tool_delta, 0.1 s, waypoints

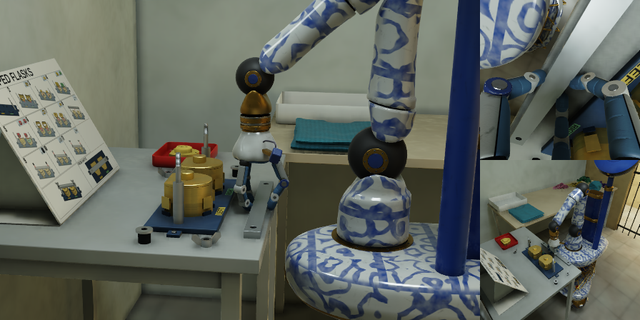R 39 406 1308, 3 100 0, -99 3 12, 29, tips 0 -28 147, 15 12 144, -15 12 144. Base. Camera 420, 0 24 97, 100 -2 0

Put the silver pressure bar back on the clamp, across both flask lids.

R500504463500500499485t500516494i499488497m501488497 B500500500
